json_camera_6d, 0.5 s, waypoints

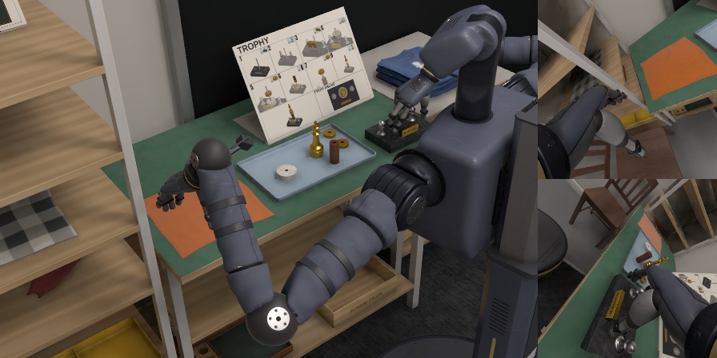R 395 -163 1988, -6 71 70, -83 35 -43, 96, tips 16 -12 123, 23 104 125, 6 104 126, -10 40 66, -21 39 59. L -157 71 1463, 6 81 59, 71 38 -59, 96, tips 15 12 123, 21 -106 124, 4 -106 125, -13 -107 122, -28 -104 102. Base. Camera 1918, -6 -81 -59
{"right": {"position": [0.395, -0.163, 1.988], "rotation": [0.555, 0.609, -0.567, -0.829, 0.352, -0.434], "gripper": 0.096, "thumb": [0.016, -0.012, 0.123], "index": [0.023, 0.104, 0.125], "middle": [0.006, 0.104, 0.126], "ring": [-0.010, 0.040, 0.066], "little": [-0.021, 0.039, 0.059]}, "left": {"position": [-0.157, 0.071, 1.463], "rotation": [0.703, -0.454, 0.548, 0.709, 0.380, -0.594], "gripper": 0.096, "thumb": [0.015, 0.012, 0.123], "index": [0.021, -0.106, 0.124], "middle": [0.004, -0.106, 0.125], "ring": [-0.013, -0.107, 0.122], "little": [-0.028, -0.104, 0.102]}, "base": [0.000, 0.000, 0.000]}

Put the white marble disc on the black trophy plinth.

{"right": {"position": [0.385, -0.178, 1.972], "rotation": [0.555, 0.609, -0.567, -0.829, 0.352, -0.434], "gripper": 0.081, "thumb": [0.015, 0.004, 0.125], "index": [0.023, 0.092, 0.126], "middle": [0.007, 0.095, 0.126], "ring": [-0.010, 0.040, 0.065], "little": [-0.021, 0.039, 0.059]}, "left": {"position": [-0.157, 0.072, 1.462], "rotation": [0.702, -0.455, 0.547, 0.709, 0.380, -0.594], "gripper": 0.096, "thumb": [0.015, 0.012, 0.123], "index": [0.021, -0.106, 0.124], "middle": [0.004, -0.106, 0.125], "ring": [-0.013, -0.107, 0.122], "little": [-0.028, -0.104, 0.102]}, "base": [0.000, 0.000, 0.000]}
